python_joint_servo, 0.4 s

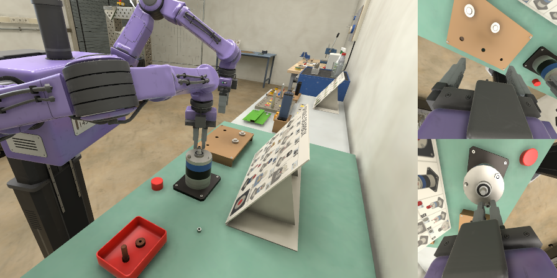R joints 109 7 78 89 79 97 -50, 445 63 140, 0 0 -100, -99 -15 0, 15. L joints 160 20 3 103 -4 -70 28, 491 310 197, 0 0 -100, 0 -100 0, 94. Torso joints 740. Base. Camera 562 -557 488, -12 88 -46, 98 17 7
right.servo_j([1.894, 0.129, 1.355, 1.551, 1.377, 1.699, -0.876])
right.gripper.move(0.015)
left.servo_j([2.794, 0.344, 0.058, 1.790, -0.064, -1.225, 0.486])
left.gripper.move(0.094)
torso.move(0.740)
base.move(0.000, 0.000, 0.000)

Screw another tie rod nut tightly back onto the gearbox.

right.servo_j([1.926, 0.122, 1.323, 1.549, 1.431, 1.664, -1.900])
